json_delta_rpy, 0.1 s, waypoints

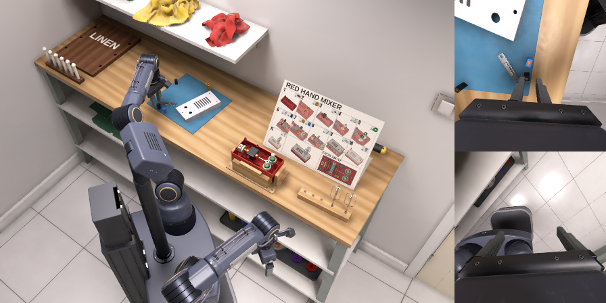R 295 -241 67, 0 0 -100, -1 -100 0, 110. L 102 618 61, -1 -1 -100, -82 -57 1, 23. Base. Camera 17 -838 1484, 17 60 -79, 95 -30 -2

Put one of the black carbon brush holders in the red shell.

{"right": {"position": {"x": 0.7, "y": -0.6, "z": -0.1}, "rotation": {"roll": -0.3, "pitch": 0.1, "yaw": 0.5}}, "left": {"position": {"x": 0.7, "y": 0.3, "z": 0.3}, "rotation": {"roll": 0.3, "pitch": 0.0, "yaw": 0.0}}, "base": {"forward": 0.1, "left": -0.1, "turn_left": 0.0}}
